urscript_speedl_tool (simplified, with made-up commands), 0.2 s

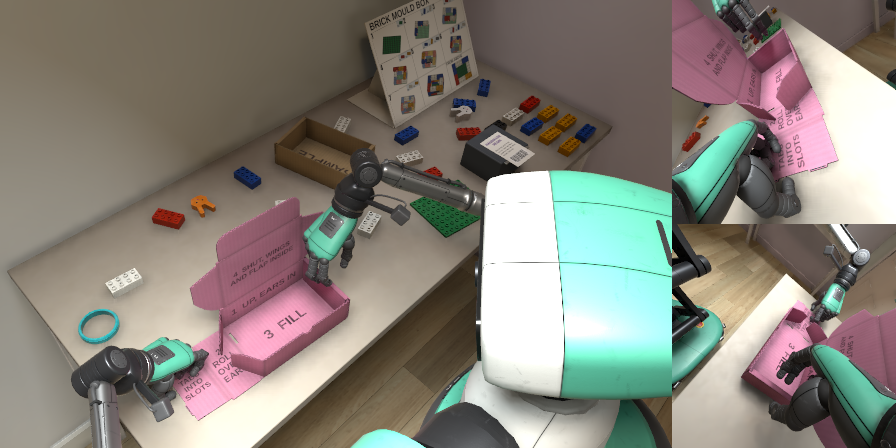R 42 846 677, 11 99 11, -72 16 -68, 33, tips 15 23 125, 23 71 126, 6 71 125, -10 41 61, -22 39 57. L -223 949 483, 2 100 2, -59 2 -81, 23, tips 17 -20 106, 17 -72 105, 6 -44 74, -10 -40 66, -21 -39 59. Base. Camera 945, 4 73 69, 100 -5 0

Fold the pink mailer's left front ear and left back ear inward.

right: speedl(in_tool([0.002, -0.009, -0.011, 0.01, -0.02, 0.02]), a=5)
right: rq_move(163)
right: set_thumb([0.000, 0.000, 0.000])
right: set_index([0.000, 0.000, 0.000])
right: set_middle([0.000, 0.000, 0.000])
right: set_ring([0.000, 0.000, 0.000])
right: set_little([0.004, -0.001, 0.006])
left: speedl(in_tool([-0.002, 0.002, -0.001, -0.03, -0.02, 0.03]), a=5)
left: rq_move(189)
left: set_thumb([0.000, 0.000, 0.000])
left: set_index([-0.005, -0.007, 0.007])
left: set_middle([0.000, 0.000, 0.000])
left: set_ring([0.000, 0.000, 0.000])
left: set_little([0.000, 0.000, 0.000])
set_base([0.000, 0.000, 0.00])
